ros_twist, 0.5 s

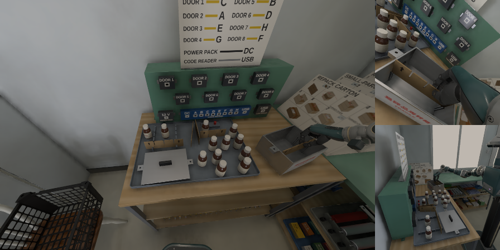R 519 -530 118, 10 7 -99, 89 43 12, 0, tips 15 40 124, 24 53 125, 6 52 125, -10 43 56, -22 42 51. Base. Camera 135 -3 580, 73 3 -69, 4 -100 0

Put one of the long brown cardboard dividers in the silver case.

twist: {linear: {x: 0.000, y: -0.001, z: -0.023}, angular: {x: 0.00, y: 0.00, z: 0.00}}
gripper: {position: 0.000}
thumb: {thumb_x: 0.000, thumb_y: 0.000, thumb_z: 0.000}
index: {index_x: 0.000, index_y: 0.000, index_z: 0.000}
middle: {middle_x: 0.000, middle_y: 0.000, middle_z: 0.000}
ring: {ring_x: 0.000, ring_y: 0.000, ring_z: 0.000}
little: {little_x: 0.000, little_y: 0.000, little_z: 0.000}
cmd_vel: {linear: {x: 0.000, y: 0.000}, angular: {z: 0.000}}
